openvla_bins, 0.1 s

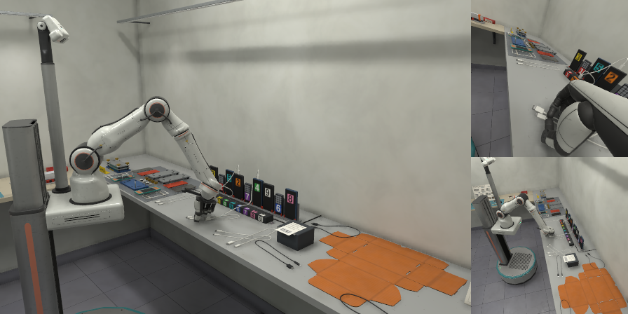R -198 315 1913, -25 91 33, 1 -34 94, 0, tips 25 55 155, 27 78 157, 9 62 106, -14 57 94, -31 55 85. Base. Camera 1538, -1 -97 -24

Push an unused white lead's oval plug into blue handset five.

128 128 128 128 128 128 0 128 130 128 128 127 128 128 128 128 128 128 128 128 128 128 128 128 128
